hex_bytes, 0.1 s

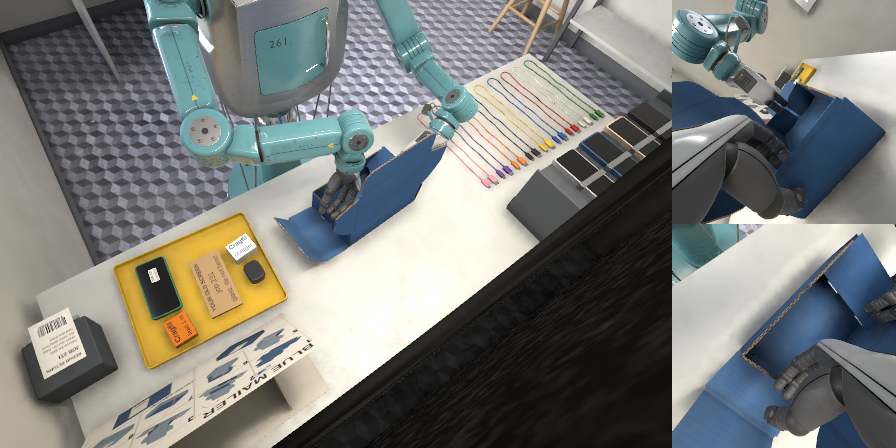R 29 810 499, -50 68 -53, 60 71 35, 21, tips 15 29 124, 21 65 125, 4 65 125. L 230 832 614, -11 93 -34, 75 30 58, 39, tips 15 -22 124, 21 -76 125, 3 -75 125. Base. Camera 890, 5 87 50, 100 -6 0

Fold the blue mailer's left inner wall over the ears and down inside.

800800800800800800943800800800800800800800800800800800800800800800C00800800800800800800800800800800800800
